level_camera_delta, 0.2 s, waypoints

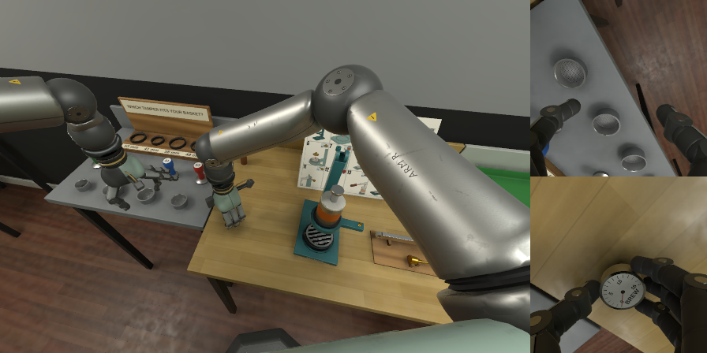R -118 610 374, 0 100 -1, 59 -1 -81, 38, tips 0 -25 144, 23 20 145, 0 31 147, -23 22 146. L -361 495 370, -1 100 3, -69 1 -73, 74, tips 0 47 145, 23 -102 129, 0 -45 146, -23 -101 131. Base. Camera 642, 0 74 67, 100 0 0

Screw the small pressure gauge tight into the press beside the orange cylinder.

R500500500500500500485t500512496i500498500m500485497r500495499 L500500500500500500501t500500500i500500499m500499500r500498498 B500500500
